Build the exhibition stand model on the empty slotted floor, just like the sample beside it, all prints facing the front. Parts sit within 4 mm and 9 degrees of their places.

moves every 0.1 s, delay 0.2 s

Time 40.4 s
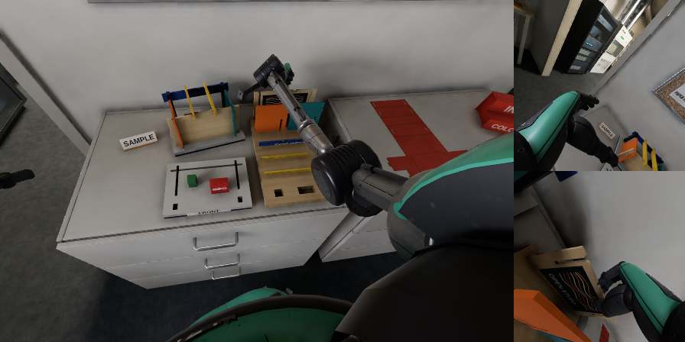C555 R528618420557580518478493597001t515537624i524554625m506554625r490540562l479540556e542579311 L405571303534532589594490468096t515512623i521394624m504394625r487393622l472396602e439597183 E474550

Rr500500497l500500498
hold
Rr500501498l500501498
R500498500
R500492500
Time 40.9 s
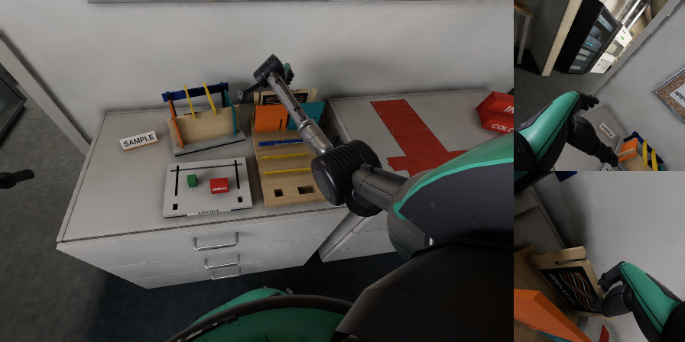C555 R528618420557580518478493597001t515537624i523553625m506554625r490540558l479540553e542579311 L405571303534532589594490468096t515512623i521394624m504394625r487393622l472396602e439597183 E474550

R500483500i499493497r499501499l500501499
R500473499501501500500
R499463499
R497452496502500500500m500494497r500501499l500501499
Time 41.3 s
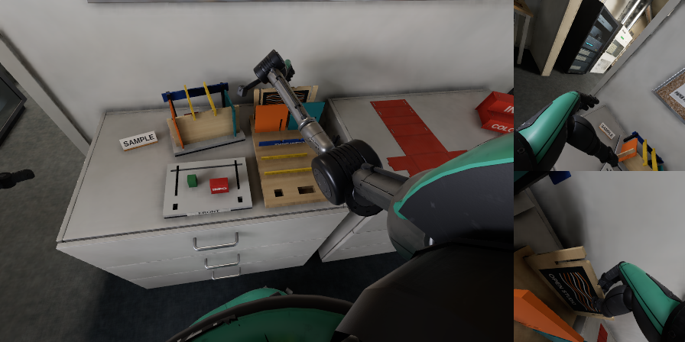C555 R528612420557580518479493597001t515537624i523553625m506554625r490541557l478541552e543578311 L405571303534532589594490468096t515512623i521394624m504394625r487393622l472396602e439597183 E474550

R495444494502499501500
R489443488503500501500
R484446481503500501500
R475455472503500501500
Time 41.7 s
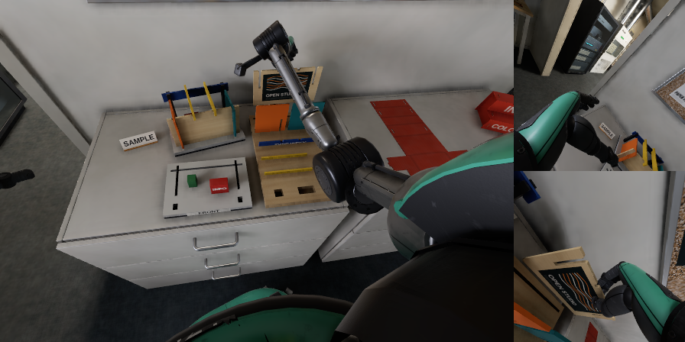C555 R526592418556580521479490597001t515537624i523553625m506554625r490542556l478542551e543577312 L405571303534532589594490468096t515512623i521394624m504394625r487393622l472396602e439597183 E474550

R469465465502500501500e495504496
R463477460502500501500e498506494
R461486457503500501500e497508492
R460495455503500501500e498508491
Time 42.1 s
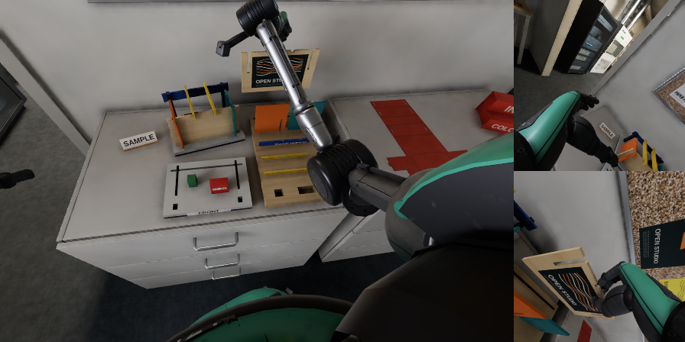C555 R515577405554580525479485597001t515537624i523553625m506554625r490542556l478542551e541579311 L405571303534532589594490468096t515512623i521394624m504394625r487393622l472396602e439597183 E474550

R459501454503500501500e497508491
R459507454503500501500e499506493
R459511454502500501500e494507491
R460514455502500501500e488508488
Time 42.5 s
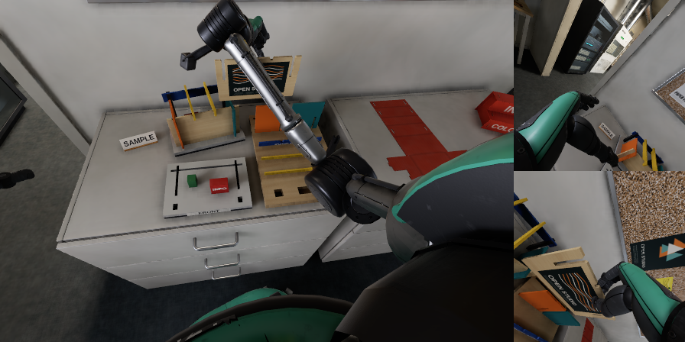C555 R499576387552580529479479595001t515537624i523553625m506554625r490542556l478542551e540582307 L405571303534532589594490468096t515512623i521394624m504394625r487393622l472396602e439597183 E474550

R460516456503500501500
R461519457503500501500
R462521458503500501500
R464526459502500501500
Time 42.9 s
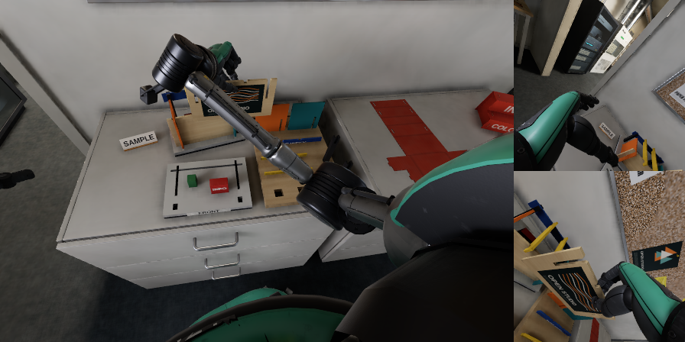C555 R484582370551579533479475594001t515537624i523553625m506554625r490542556l478542551e535586301 L405571303534532588594490468096t515512623i521394624m504394625r487393622l472396602e439597183 E474550

R466532462502500501500
R472540469502500501500
R479546477502500501500
R489543487502500501500e502507487
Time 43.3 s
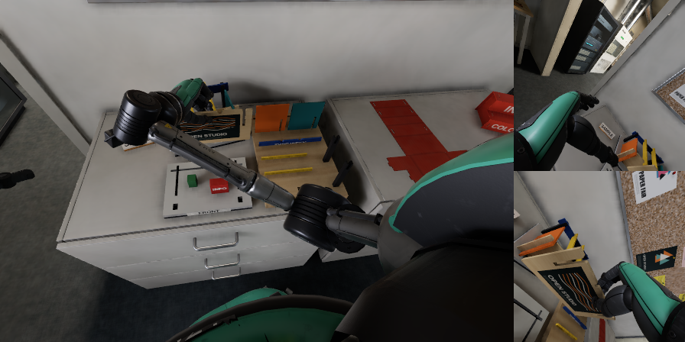C555 R471594355550579536479471593001t515537624i523553625m506554625r490542556l478542551e529590292 L405571303534532589594490468096t515512623i521394624m504394625r487393622l472396602e439597183 E474550

R496533494e505505493
R500518499
hold
hold
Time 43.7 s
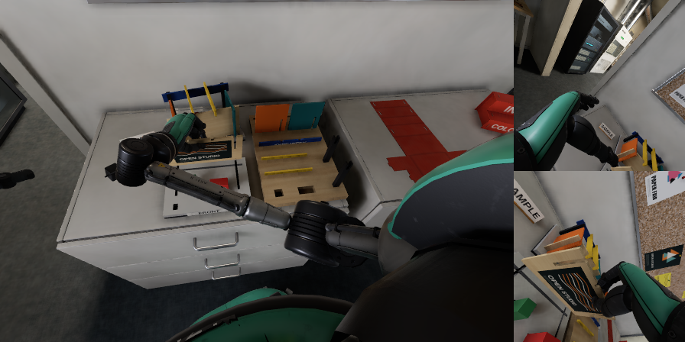C555 R468608351550578537479469593001t515537624i523553625m506554625r490542556l478542551e530593288 L405571303534532588594490468096t515512623i521394624m504394625r487393622l472396602e439597183 E474550

hold
hold
R501503499501501501500
R502506499502501503500
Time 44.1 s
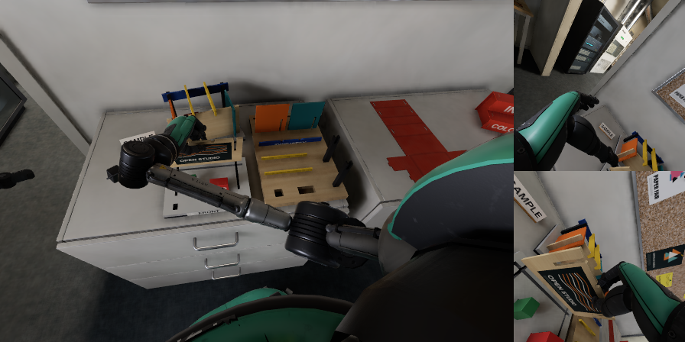C555 R468608351549579537479469593001t515537624i523553625m506554625r490542556l478542551e530593288 L405571303534532589594490468096t515512623i521394624m504394625r487393622l472396602e439597183 E474550

R502508499502501503500
R502506499502501503500t502512496r500501499
hold
R500501499
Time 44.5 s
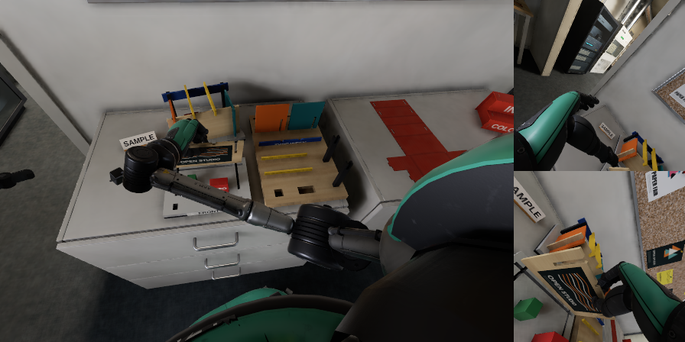C555 R468611351548579538481467592001t515537624i523553625m506554625r490542556l478542551e532593287 L405571303534532589594490468096t515512623i521394624m504394625r487393622l472396602e439597183 E474550

hold
hold
R500501500
R500503499501499500500
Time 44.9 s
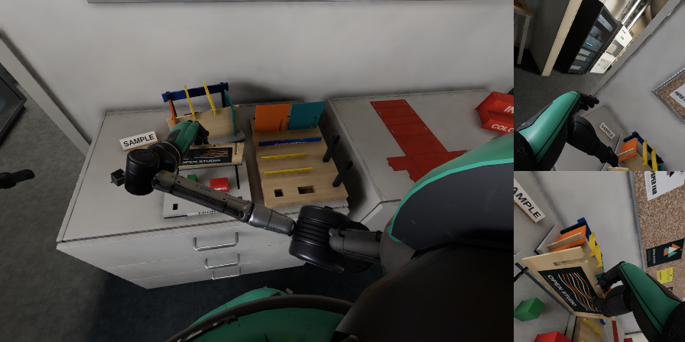C555 R468611351547580539482466592001t515537624i523553625m506554625r490543555l478542551e532594287 L405571303534532589594490468096t515512623i521394624m504394625r487393622l472396602e439597183 E474550

R500505499
R500504499
R500502501499500500500
R500501502496500499500
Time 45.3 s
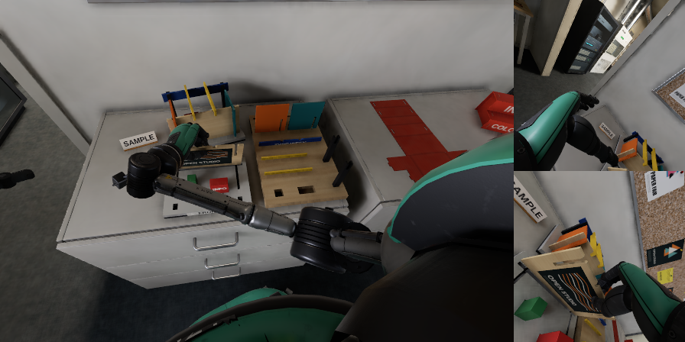C555 R468613351546579540481465592001t515537624i523553625m506554625r490543555l478542551e533594286 L405571303534532589594490468096t515512623i521394624m504394625r487393622l472396602e439597183 E474550

R499500504494500499500
R499499506493500499500
R499499507494500500500
R499499507494500500500
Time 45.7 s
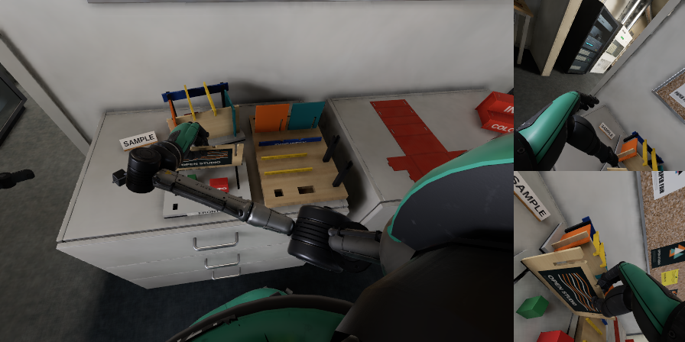C555 R468613352548581534481472594001t515537624i523553625m506554625r490543555l478542551e531593287 L405571303534532589594490468096t515512623i521394624m504394625r487393622l472396602e439597183 E474550

R499499507494500499500
R500499507494500499500
R500500507495500499500
R500500507495500499500
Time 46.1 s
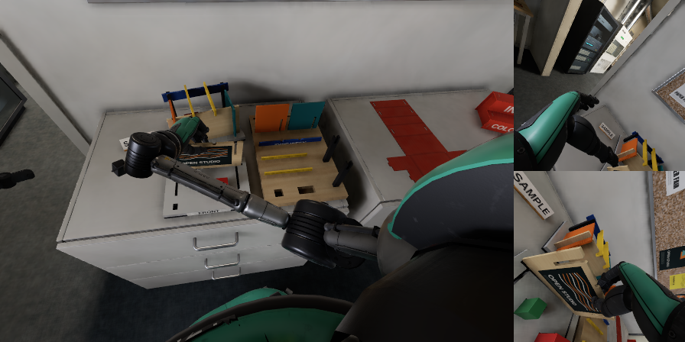C555 R468613354549583527481480596001t515537624i523553625m506554625r490543555l478542551e529592289 L405571303534532589594490468096t515512623i521394624m504394625r487393622l472396602e439597183 E474550

R500501506495500499500
R502500506496500500500
R503501505497500500500
R501501504498500499500
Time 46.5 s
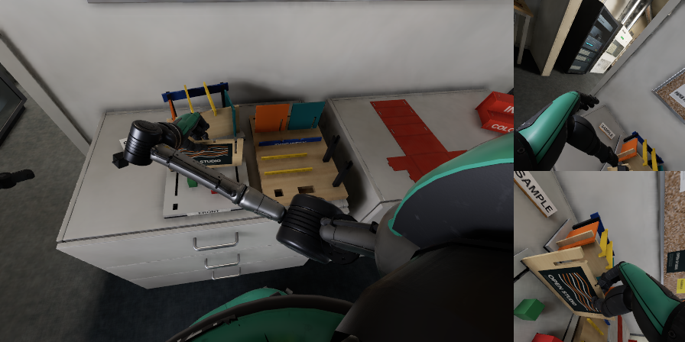C555 R468614357550584521480487597001t515537624i523553625m506554625r490543555l478542551e527590290 L405571303534532589594490468096t515512623i521394624m504394625r487393622l472396602e439597183 E474550

R499503502499500497500
R497503500500500497500
R496504498501500497500e498497505
R496504499501500498500e499496507
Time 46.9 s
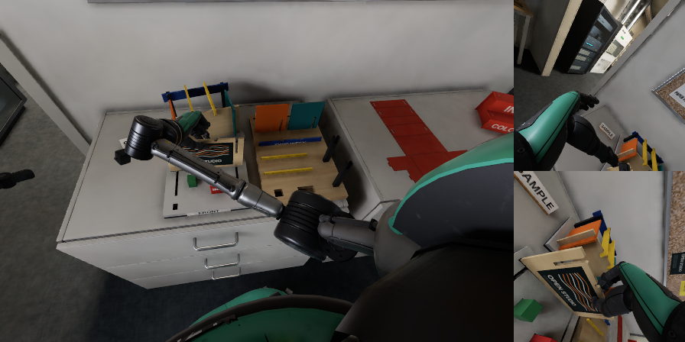C555 R468615358552583520480489597001t515537624i523553625m506554625r490543555l478542551e525589291 L405571303534532589594490468096t515512623i521394624m504394625r487393622l472396602e439597183 E474550

R497503500e500496507
Re500497505
R499500500
hold
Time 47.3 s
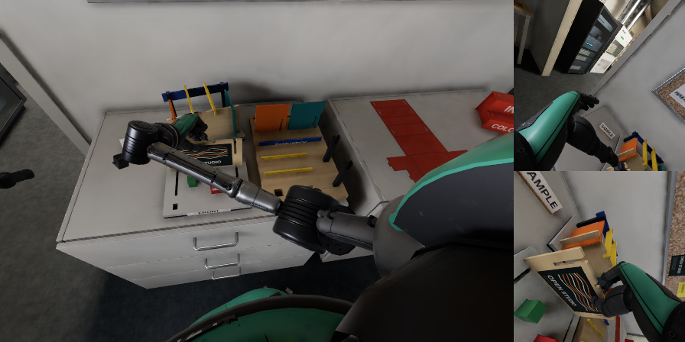C555 R467616357554582521480489597001t515537624i523553625m506554625r490543555l478542551e525588293 L405571303534532589594490468096t515512623i521394624m504394625r487393622l472396602e439597183 E474550

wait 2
R500500500t501506499i499497499m500497499
R500501500t500499500i500501500m500501500
R500501499500500499500
Rt500499500i500502500m500502500
Rt500498500i500502500m500502500
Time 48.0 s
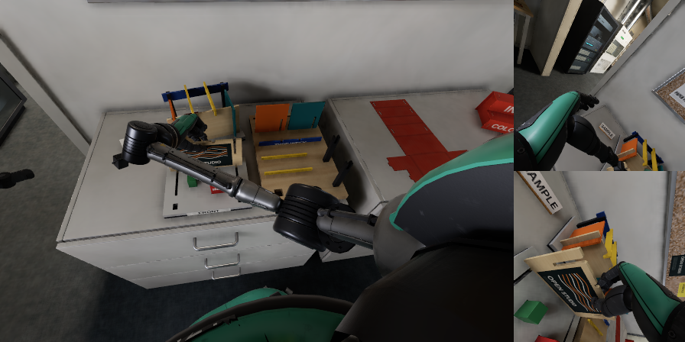C555 R466617357554582521480489597004t515535624i523554625m506555625r490543555l478542551e525588294 L405571303534532589594490468096t515512623i521394624m504394625r487393622l472396602e439597183 E474550

Rt500497500i500503500m500503500
Rt500491500i500511500m500510500r500499502l500500502
Rt500486500i500516500m500515500r500498506l501498505
Rt500489500r500499504l501497506
